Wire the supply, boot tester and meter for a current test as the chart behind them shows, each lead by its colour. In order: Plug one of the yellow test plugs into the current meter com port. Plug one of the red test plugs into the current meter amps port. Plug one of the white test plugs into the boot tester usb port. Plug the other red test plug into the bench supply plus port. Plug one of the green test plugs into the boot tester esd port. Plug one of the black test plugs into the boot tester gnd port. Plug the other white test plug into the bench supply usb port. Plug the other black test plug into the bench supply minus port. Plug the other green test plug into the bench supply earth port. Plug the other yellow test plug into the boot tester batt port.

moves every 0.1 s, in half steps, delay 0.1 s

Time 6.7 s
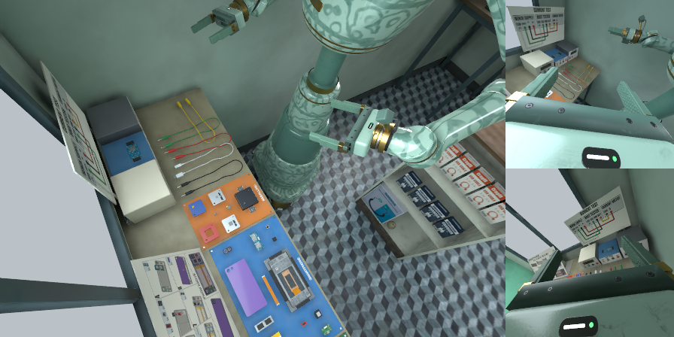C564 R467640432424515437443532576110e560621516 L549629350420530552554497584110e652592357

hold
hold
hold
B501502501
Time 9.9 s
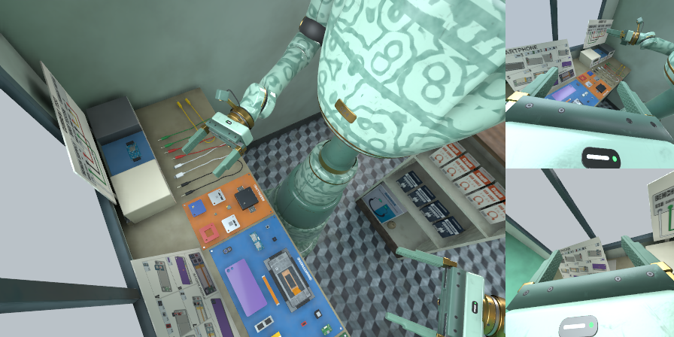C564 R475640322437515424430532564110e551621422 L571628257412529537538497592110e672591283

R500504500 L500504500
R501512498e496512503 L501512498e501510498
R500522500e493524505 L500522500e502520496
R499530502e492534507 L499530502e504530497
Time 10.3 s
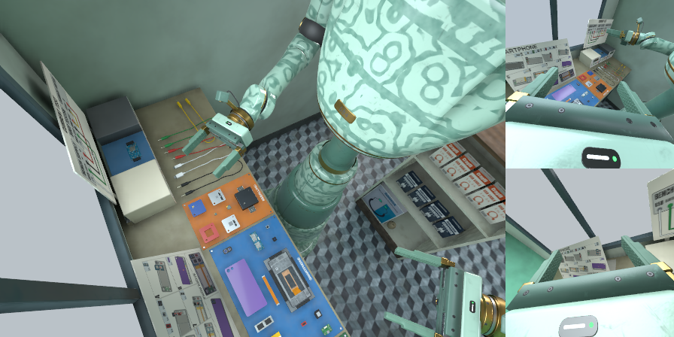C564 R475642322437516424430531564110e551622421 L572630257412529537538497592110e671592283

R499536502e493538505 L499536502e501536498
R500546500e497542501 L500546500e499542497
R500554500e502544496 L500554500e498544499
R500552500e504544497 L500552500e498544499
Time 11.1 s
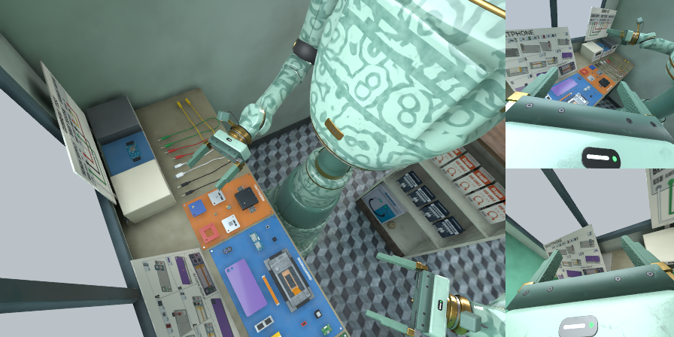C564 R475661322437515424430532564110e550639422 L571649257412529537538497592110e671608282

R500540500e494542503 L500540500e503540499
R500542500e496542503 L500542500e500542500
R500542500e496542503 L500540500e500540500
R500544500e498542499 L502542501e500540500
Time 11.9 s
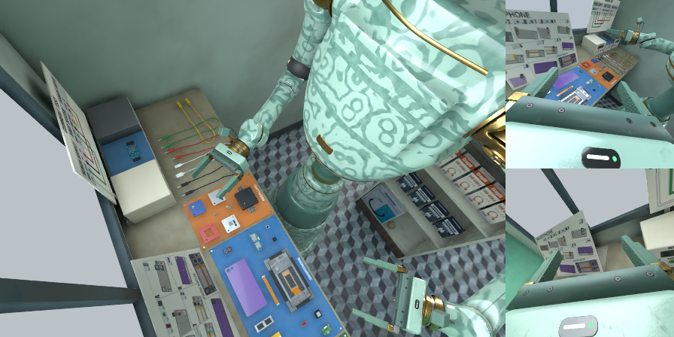C564 R475679322437516424430531564110e549657423 L572666257412529537538497592110e672625282

R500542500e499542502 L499542502e500542500
R500540500e495542504 L500540500e501540498
R500540500e495542504 L500542500e501540498
R500540500e495542504 L500542500e500540500
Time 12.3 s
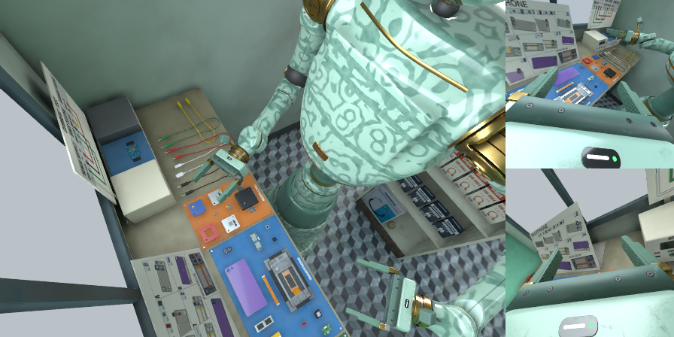C564 R475688322437516424430532564110e548666423 L571675257412529537538497592110e671634282

R500544500e499542502 L500544500e500542500
R499542502e496542503 L500542500e500542500
R499544502e496542503 L500542500e500542500
R500540500e495542504 L500540500e500540500
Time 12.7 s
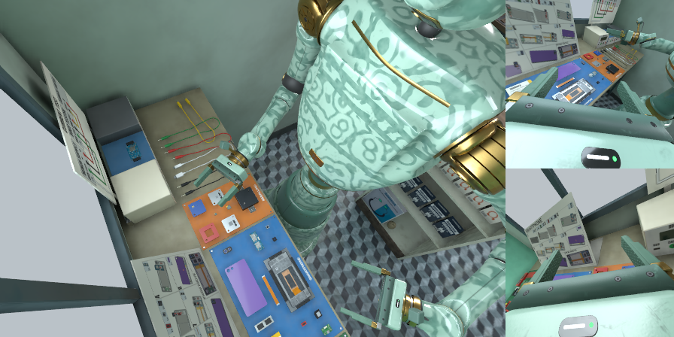C564 R475696322437516424430532564110e547674423 L571684257412529537538497592110e671643281

R500542500e496542503 L502542501e500540500
R500540500e494542503 L502542501e500540500
R500538500e490542506 L500538500e500538500
R500530500e483540511 L499528502e503536499
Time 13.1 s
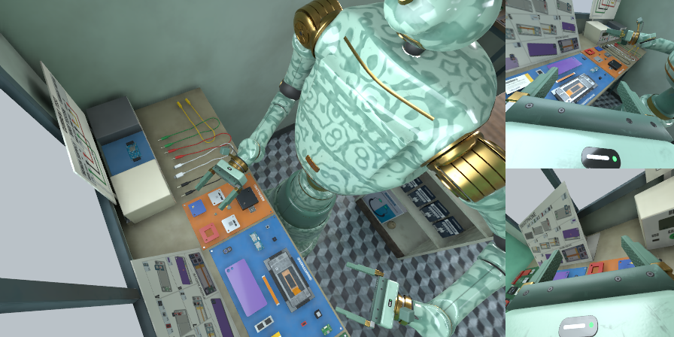C564 R475705322437516424430531565110e546683424 L572693257412529537538497592110e671651281

R500520500e486528511 L499520502e502524501
Re490512506 L500510500
hold
hold
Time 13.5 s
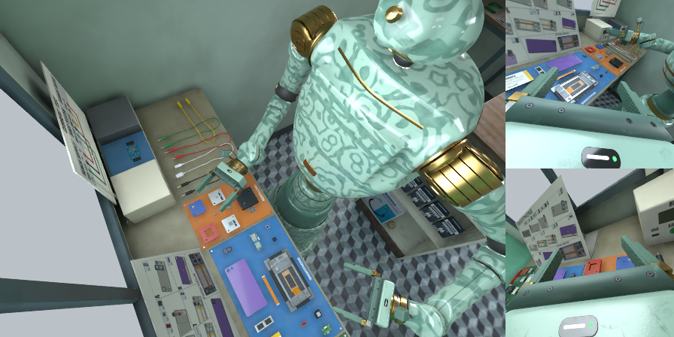C564 R475709322437516424430532564110e543689426 L571697257412529537538497592110e672656281

hold
hold
E491496
E467485
E434469
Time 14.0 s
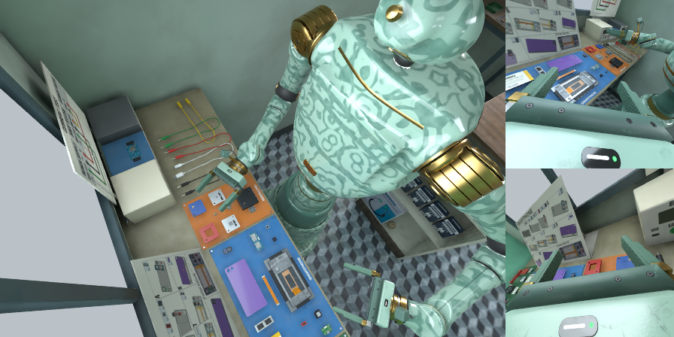C564 R475709322437516424430532564110e543689426 L571697257412529537538497592110e672656281

E405455
E391448
E398452
E426465
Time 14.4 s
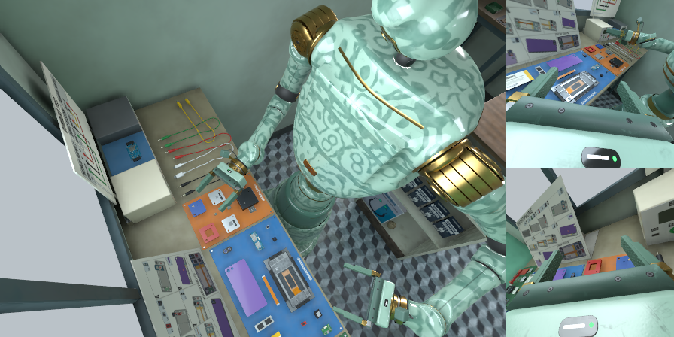C564 R475709322437516424430532564110e544689426 L571697257412529537538497592110e672656281

hold
hold
hold
hold
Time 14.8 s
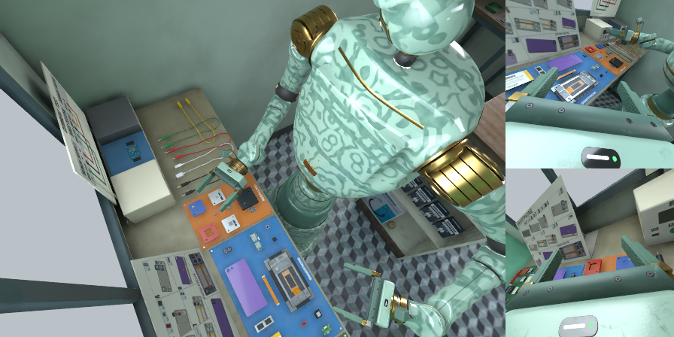C564 R475709322437516424430532564110e544689426 L571697257412529537538497592110e672656281

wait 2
R498502504500500500460
R488506523500500500460
R477510547500504500460
R462516575504518496460
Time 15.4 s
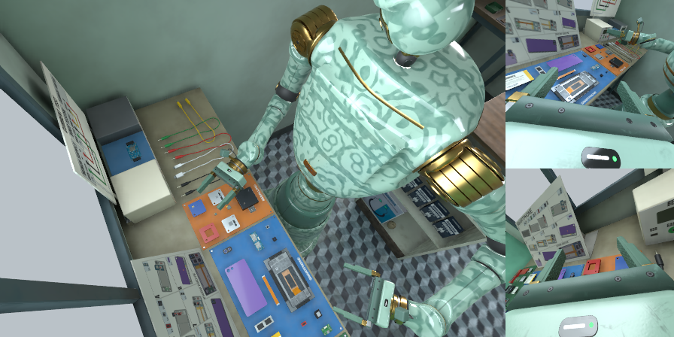C564 R474709323437516424430531565080e544689427 L572697257412529537538497592110e672656281

R450524594507534489460
R445526607509546487485
R446524615508552485500
R449522618510554485500
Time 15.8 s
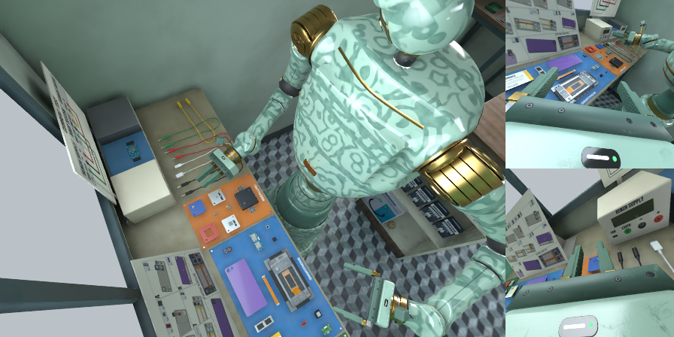C564 R465714341424522439447532578026e548687432 L571697257412529537538497592110e672656281

R451522620510556485500
R453520622510558483500
R457518623510560483500
R459516623512560483500
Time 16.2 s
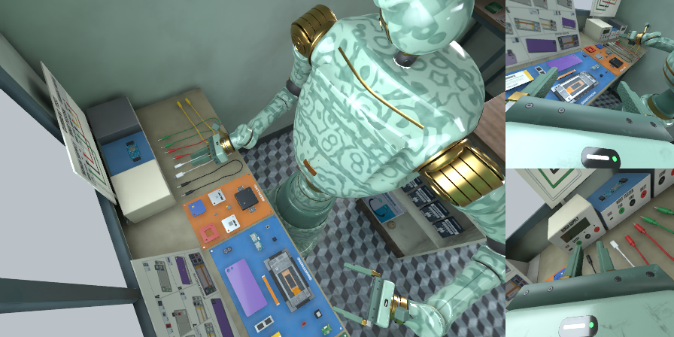C564 R455718366410535474484530594026e554687431 L571697257412529537538497592110e672656281

R461516623512562483500
R463516625512562483500
R467514624512560483500
R469514622512560483500
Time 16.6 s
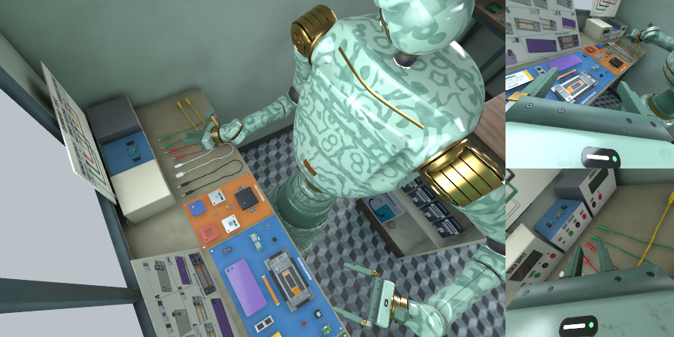C564 R446721392412546515528521594026e555689421 L572697257412529537538497592110e672656281

R471514620510560483500
R473516618510558483500
R474516615510556483500
R474518610508548485500
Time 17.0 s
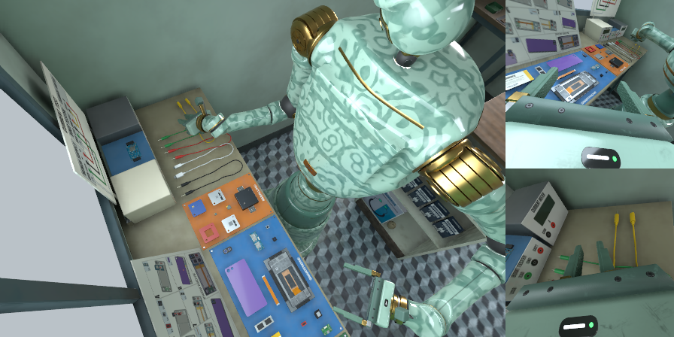C564 R440724417432552552565509576026e546691409 L572697257412529537538497592110e672656281

R473518600507536489500
R475518581503522494500
R477516563
R483512544
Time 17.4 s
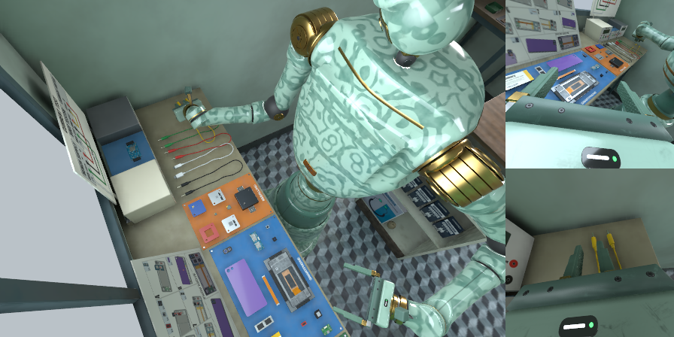C564 R434728438453554570583500556026e532690407 L571697257412529537538497592110e672656281

R487508530
R493506513
R496502504
hold
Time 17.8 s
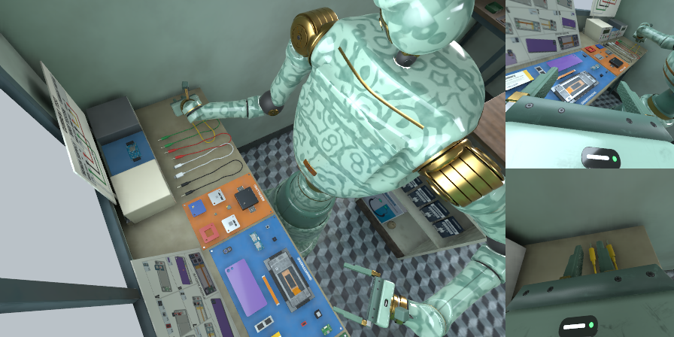C564 R432730445454554570583500555026e528689411 L571697257412529537538497592110e672656281

R500500500
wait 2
R498522502500496500500
R496544502
R498546502500496498500
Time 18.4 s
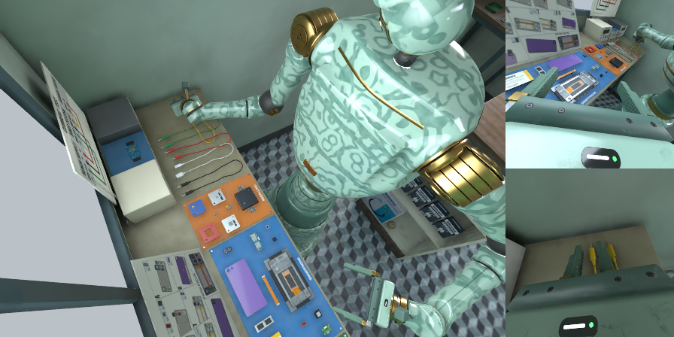C564 R431732445453554570583500556026e528689412 L571697257412529537538497592110e672656281

R498534500
R500520498
hold
R500508500500500500474
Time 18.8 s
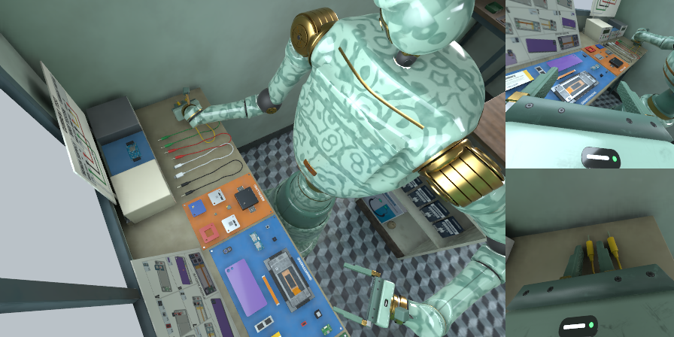C564 R431739446452554569582499557026e526689413 L572697257412529537538497592110e672656281

hold
hold
R502508500
hold
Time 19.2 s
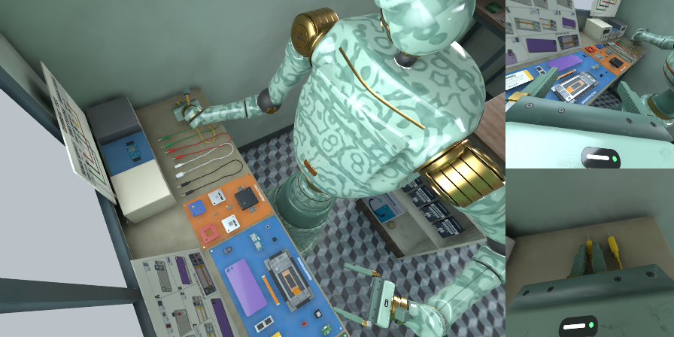C564 R431739445452553570582500557010e526688413 L572697257412529537538497592110e672656281

hold
hold
R500496496498486498500
R495482489498470498500
R485464477498454500500
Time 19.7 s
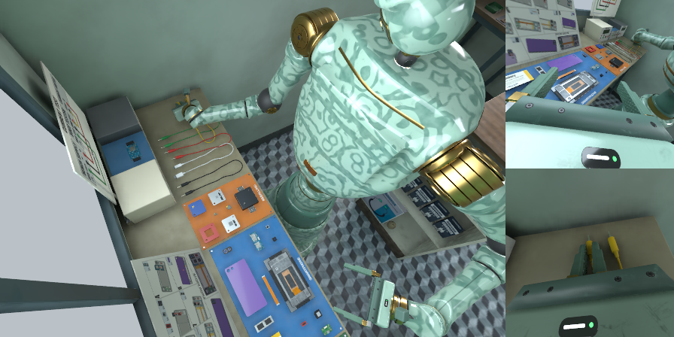C564 R431739445450554568580499560010e527689414 L571697257412529537538497592110e672656281

R480456468500442502500
R475454458500434502500
R473454453500432502500
R468458447500432500500
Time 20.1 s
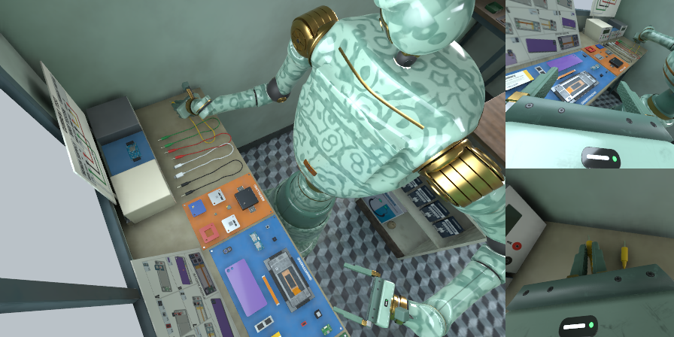C564 R427730438428554544552500586010e536687429 L572697257412529537538497592110e672656281

R467468441500432500500
R463480436498430500500
R463494434498430500500
R461510434500434500500
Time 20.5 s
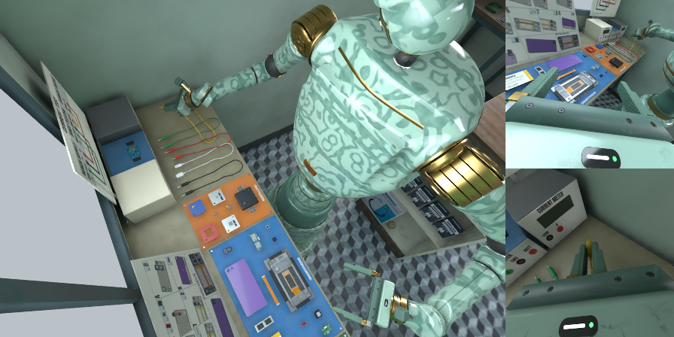C564 R420724426416553505506500600010e531677450 L572697257412529537538497592110e672656281

R461524436500440500500
R466528445500448500500
R471526459500458500500
R479520474500470500500
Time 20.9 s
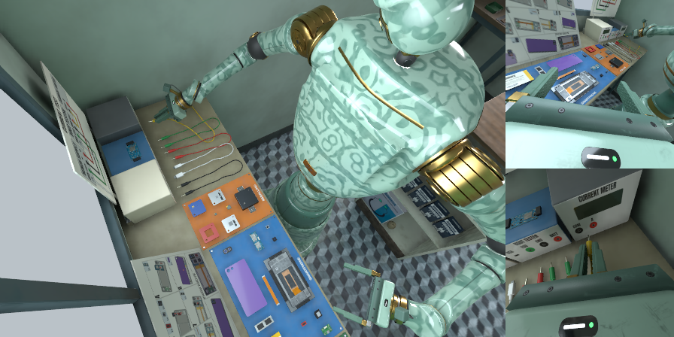C564 R412728413421553470464500593010e513664456 L571697257412529537538497592110e672656281

R487512487500482500500
R493504495
R498500496
R498498498
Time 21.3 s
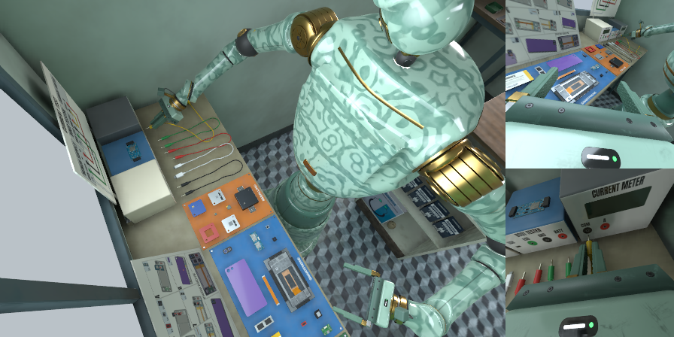C564 R409731410426553458451500587010e505661454 L571697257412529537538497592110e672656281

R500500500500498500500
R500500500
R500500500500500500500
hold
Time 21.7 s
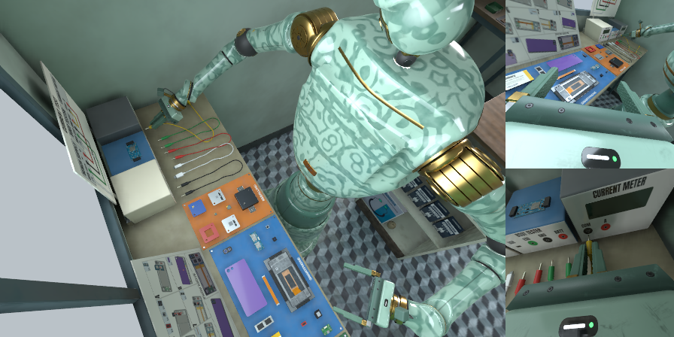C564 R409731409426553458450500587010e504660454 L571697257412529537538497592110e672656281

hold
R496498496
R489496495
R485496494
R487498493
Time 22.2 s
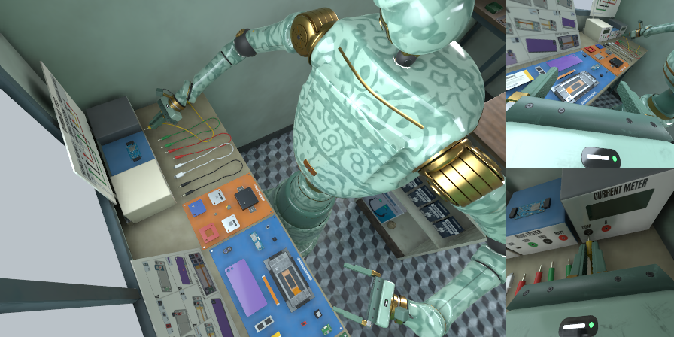C564 R408731409426553458450500587010e503660453 L571697257412529537538497592110e672656281

R485500492
R483500490
R476498487498500502500
R474498485
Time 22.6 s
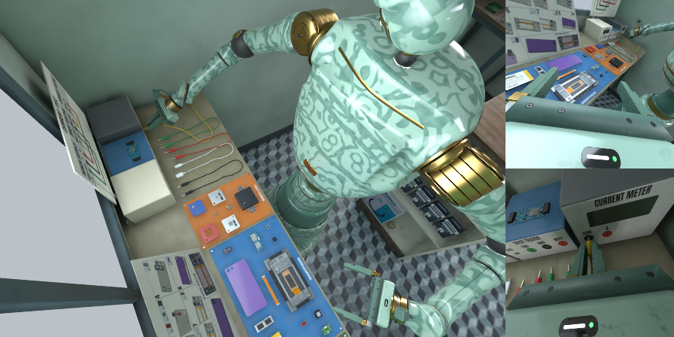C564 R405731407426553458450500587010e500660451 L572697257412529537538497592110e672656281

R479496488
R485496492498500504500
R485496492498500504500
hold
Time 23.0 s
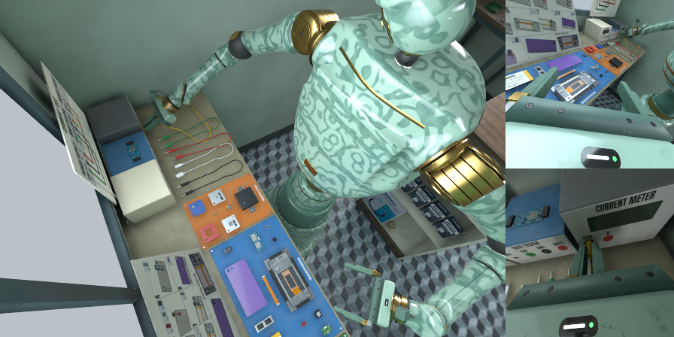C564 R403731406426553458450500587010e498660448 L572697257412529537538497592110e672656281

hold
R492498497
R498498500500500502500
R502498502500500500500
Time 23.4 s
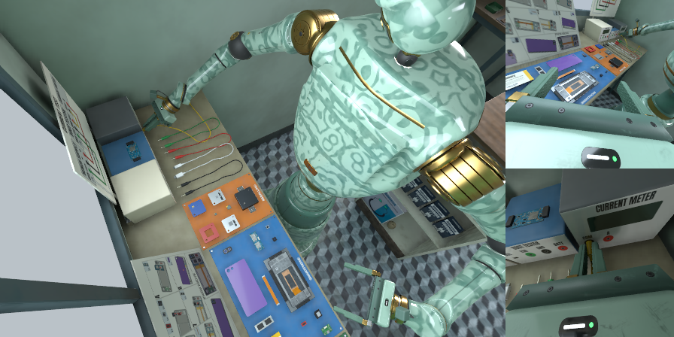C564 R403731406426553458450500587010e498660448 L572697257412529537538497592110e672656281

R504498502
R504498502
R504498502500500500500
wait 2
R504498502500500500512
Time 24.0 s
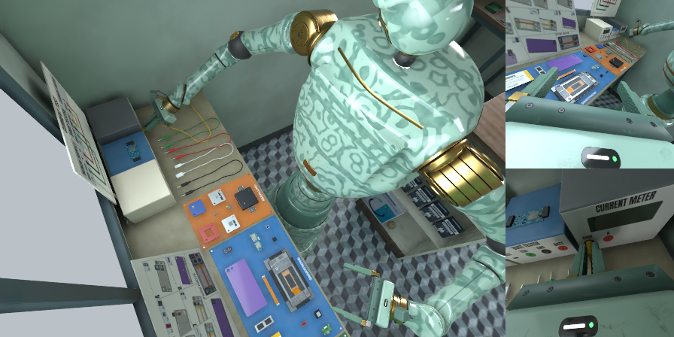C564 R403731406426553458450500587010e499660449 L571697257412529537538497592110e672656281

hold
hold
hold
R506492503
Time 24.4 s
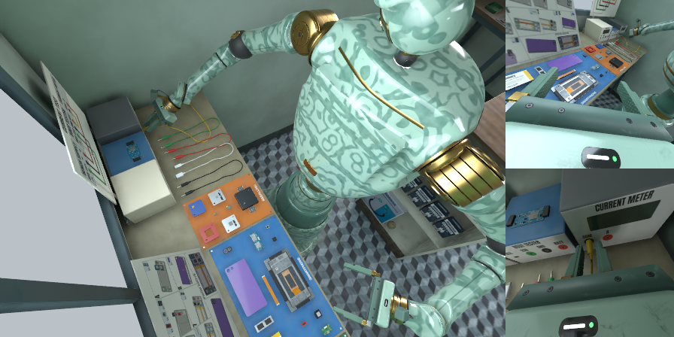C564 R404731407426553458451500587022e499660449 L572697257412529537538497592110e672656281

R519476510
R537466508500502500500
R552464496500506500500
R562474475500510498500
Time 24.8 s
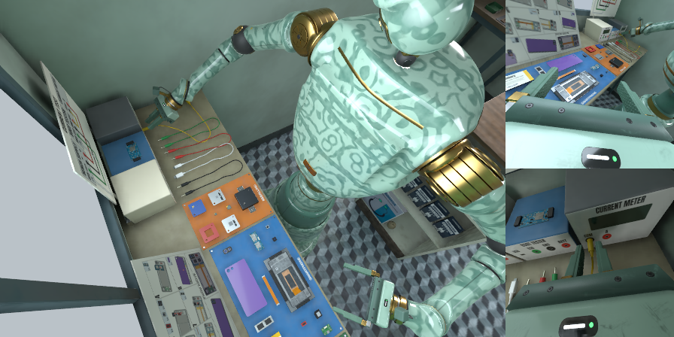C564 R408727408426553458451500587022e503658455 L571697257412529537538497592110e671656281

R567490450502512498500e563544505
R567504434502512498503e565562483
R569512428500510498500e563566467
R565514431500506500500e558560461
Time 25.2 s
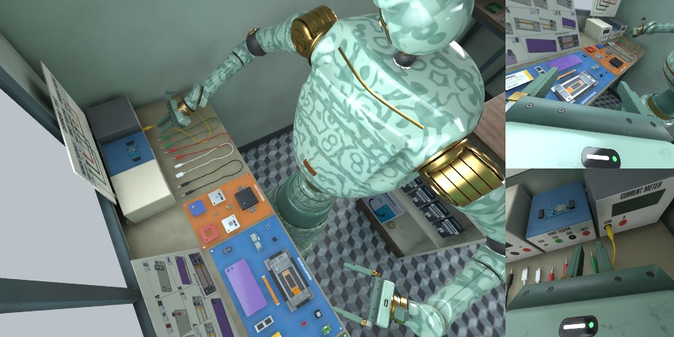C564 R421724399424555465458500591025e515665458 L571697257412529537538497592110e672657281

R561518435500504500500e554554460
R554518446500504500500e544544465
R545514455e537532470
R534512466
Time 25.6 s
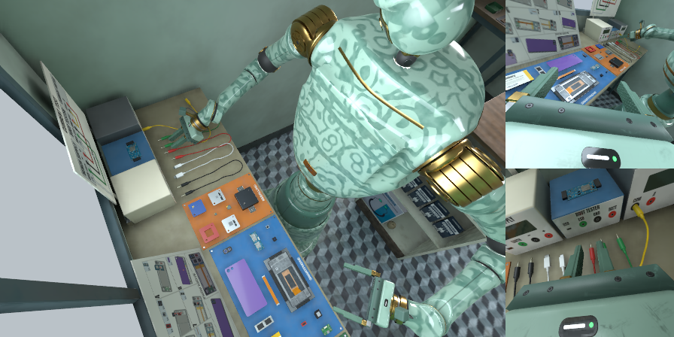C564 R434728385423555468461500592025e526676450 L571697257412529537538497592110e672657281

R524510477
R515506486
R507504493
hold
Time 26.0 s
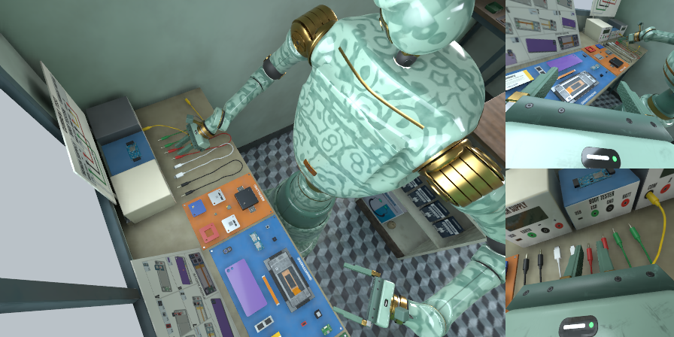C564 R439730380423555468461500592025e531679446 L572697257412529537538497592110e672656281

hold
hold
R495522494500502500500
R495544489500504500500
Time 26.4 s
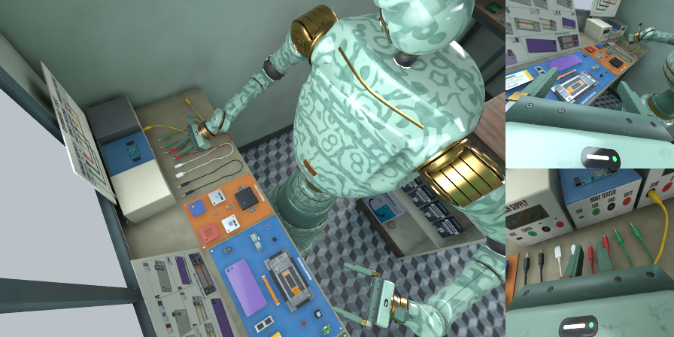C564 R440730380423555468461500592025e531679446 L571697257412529537538497592110e672656281

R497546490500504500500
R500534496
R502520500
hold
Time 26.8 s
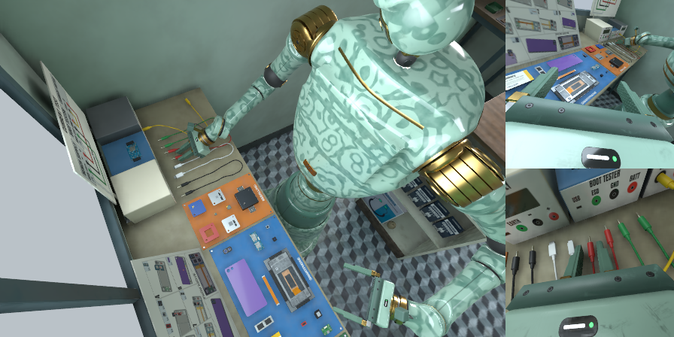C564 R439739378422555470464500593025e532683439 L571697257412529537538497592110e672656281

hold
hold
R500506500502500498475
hold
R500506502
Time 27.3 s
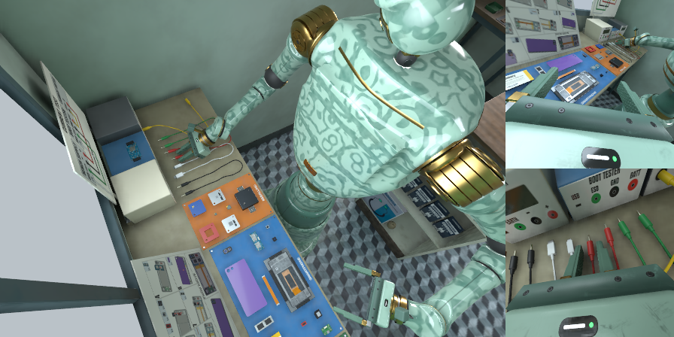C564 R439739378422555470464500593020e532683439 L572697257412529537538497592110e671656281

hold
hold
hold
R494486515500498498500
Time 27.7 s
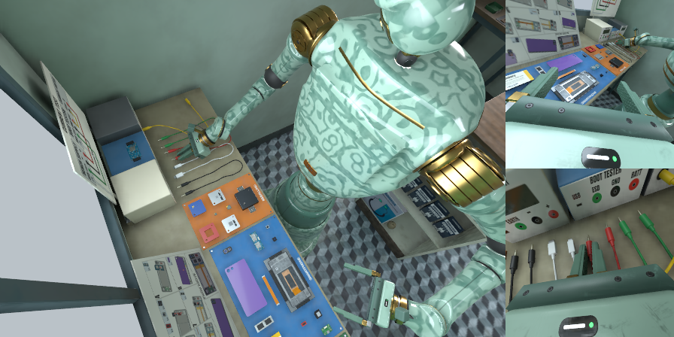C564 R439739378422555469463500593010e532683439 L572697257412529537538497592110e672656281

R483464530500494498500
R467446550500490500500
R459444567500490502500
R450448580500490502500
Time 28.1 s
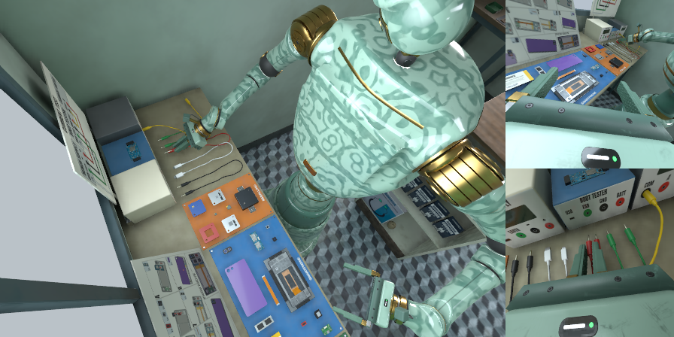C564 R435731385424555466459500591011e527677448 L571697257412529537538497592110e671656281

R443456585500490500500
R437472587500492500500
R433488586500492500500
R432506578500494500500
